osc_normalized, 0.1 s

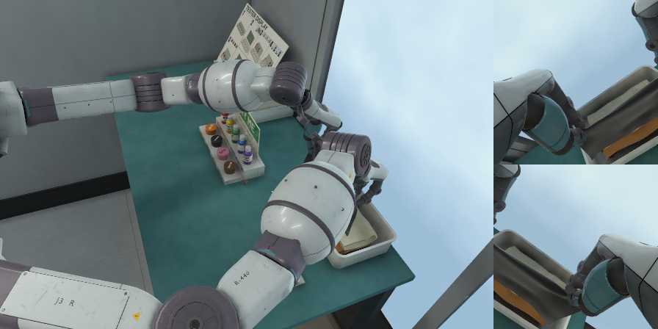R 965 -211 241, -1 0 -100, 100 10 -1, 0, tips 22 47 152, 32 58 153, 6 58 154. L 962 -11 244, 0 0 -100, -100 7 0, 0, tips 22 -40 153, 30 -58 153, 6 -55 152. Base. Camera 451 -679 968, 28 65 -70, 93 -36 4

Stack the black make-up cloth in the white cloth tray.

[0.017, -0.001, -0.005, 0.000, 0.000, 0.000, 1.00, 0.000, 0.000, 0.000, 0.000, 0.000, 0.000, 0.000, 0.000, 0.000, 0.014, -0.001, -0.005, 0.000, 0.000, 0.000, 1.00, 0.000, 0.000, 0.000, 0.000, 0.000, 0.000, 0.000, 0.000, 0.000, 0.000, 0.000, 0.000]
